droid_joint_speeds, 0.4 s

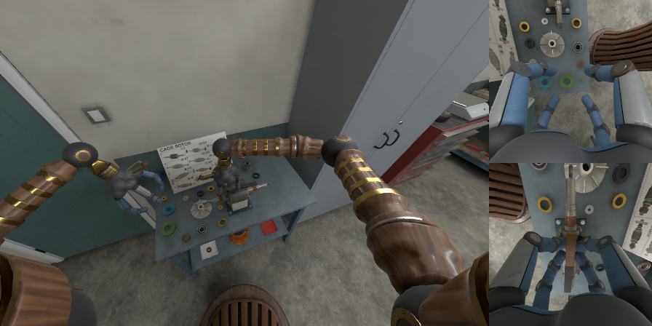R joints 15 78 -99 96 77 -82 108, 607 90 184, 0 0 -100, 91 -42 0, 22, tips 0 -22 175, 19 6 174, 4 19 174, -20 -5 174. L joints 92 70 -89 121 95 -89 91, 493 399 284, 0 -42 -91, -47 -80 37, 79, tips 0 49 179, 50 0 179, 0 -50 179, -49 0 179. Torso joints 469. Base. Head 0 46. Camera 117 4 895, 69 0 -72, 0 -100 0

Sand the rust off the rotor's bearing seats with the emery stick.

[0.00, 0.03, 0.01, 0.02, 0.03, 0.00, 0.01, 0.96, 0.000, 0.000, 0.000, -0.001, -0.006, -0.001, -0.003, -0.001, 0.000, 0.000, 0.005, -0.001, 0.00, 0.00, 0.00, 0.00, 0.00, 0.00, 0.00, 0.59, 0.000, 0.000, 0.000, 0.000, 0.000, 0.000, 0.000, 0.000, 0.000, 0.000, 0.000, 0.000, 0.000, 0.000, 0.000, 0.000, 0.00, 0.00]
